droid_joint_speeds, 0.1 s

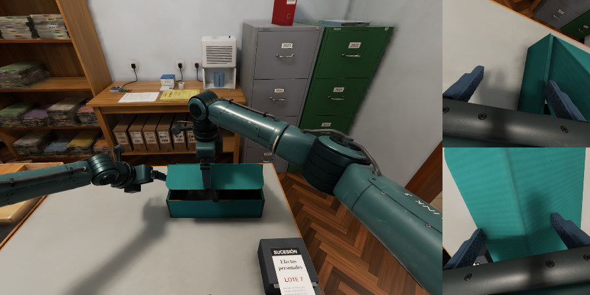R joints 81 -1 -75 52 74 -96 -36, 558 14 197, -1 0 -100, 100 -5 -1, 107. L joints 79 48 -102 90 61 -35 -120, 601 215 115, 57 -25 -78, -5 -96 28, 100. Torso joints 472. Base. Head -3 36. Camera 117 -5 596, 81 -4 -58, -5 -100 0

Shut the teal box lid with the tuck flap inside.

[0.00, 0.00, 0.00, -0.01, 0.00, 0.00, -0.01, 0.03, 0.00, -0.01, 0.00, -0.01, 0.00, 0.00, 0.00, 0.09, 0.000, 0.000, 0.000, 0.00, 0.00, 0.00]
